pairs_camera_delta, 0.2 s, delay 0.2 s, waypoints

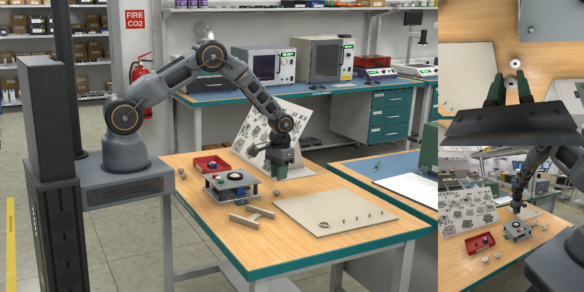R 208 99 1616, 1 95 30, -54 -25 81, 23. Base. Camera 666, 0 -95 -30

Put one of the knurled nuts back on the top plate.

position x=-42 y=-23 z=+30 rotation rx=+0.0 ry=-51.3 rz=-16.4 grip=-8 | base forward=+0 left=+0 turn_left=+0.0
